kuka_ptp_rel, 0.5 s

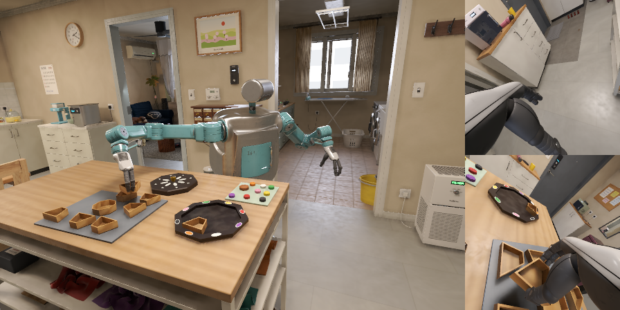R joints 101 127 -79 88 114 -69 -40, 246 -683 943, -1 -1 -100, 100 -4 -1, 54, tips 15 10 124, 21 79 125, 4 80 125. L joints -18 47 40 144 57 -92 20, 332 387 815, -19 0 -98, -98 0 19, 96, tips 15 12 123, 21 -106 124, 4 -106 125. Torso joints 187. Base. Camera 1301 -771 1337, -85 46 -28, 48 87 -4

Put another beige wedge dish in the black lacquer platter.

R: PTP_REL {A1 0.17, A2 -16.39, A3 1.15, A4 -4.07, A5 4.61, A6 -7.70, A7 -13.85}
R: GRIP(39.2)
